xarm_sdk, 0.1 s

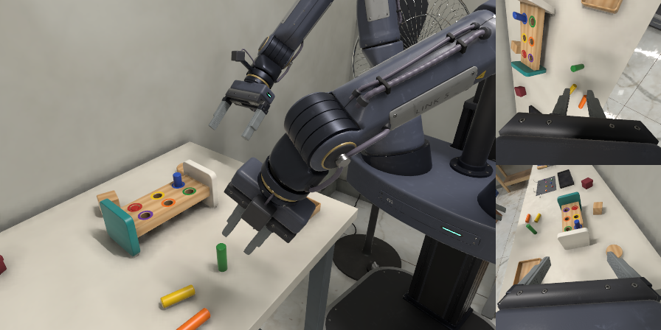R 381 -399 137, 75 11 -65, 6 -99 -10, 110. L 589 -100 124, 20 -44 -87, -33 81 -48, 32. Camera 844 232 494, -55 -67 -50, -77 64 -2
right.set_servo_cartesian([380.7, -399.3, 137.5, -171.2, -49.0, -3.3])
right.set_gripper_position(850)
left.set_servo_cartesian([588.9, -100.2, 123.8, -151.1, 1.0, -157.0])
left.set_gripper_position(246)

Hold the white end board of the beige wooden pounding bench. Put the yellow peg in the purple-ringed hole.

right.set_servo_cartesian([425.1, -387.7, 124.0, -176.3, -45.4, 3.0])
left.set_servo_cartesian([612.4, -121.1, 111.1, -157.7, 13.4, -166.4])
